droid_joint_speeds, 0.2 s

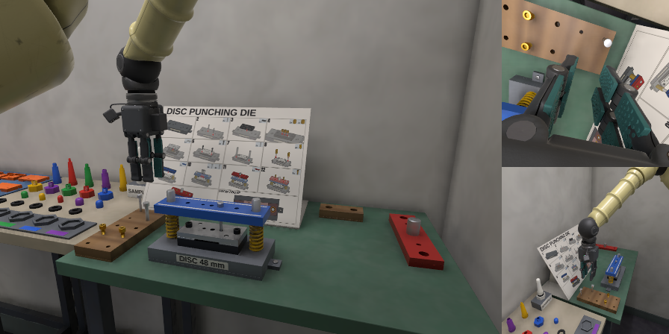R joints 141 26 34 111 -49 -55 -29, 679 -138 933, -1 0 -100, 98 -21 -1, 30. Torso joints 522. Base. Camera 21 -428 1114, 97 8 -24, 8 -100 0

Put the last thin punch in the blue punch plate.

[-0.22, -0.24, 0.09, -0.24, 0.07, 0.07, 0.03, 0.73, 0.000, 0.000, 0.000, 0.00]
